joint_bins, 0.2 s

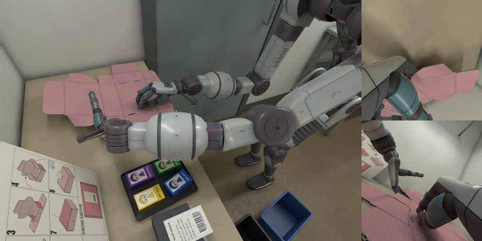R joints 34 0 -7 102 -7 -19 7, 827 -104 822, 78 7 -62, 61 5 79, 0, tips 22 56 151, 30 70 155, 6 68 154. L joints 88 9 -42 37 97 -64 104, 1007 -47 896, 24 -96 12, -3 12 99, 119, tips 22 14 152, 30 -130 153, 6 -132 154. Torso joints 433. Base. Camera 892 565 1474, -24 -62 -75, -96 28 7

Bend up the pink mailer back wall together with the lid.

128 128 128 125 128 131 128 0 129 133 126 128 126 127 128 128 128 128 128 128 127 128 128 127 255 128 128 128 128 128 128 128 128 128 128 128 128 128
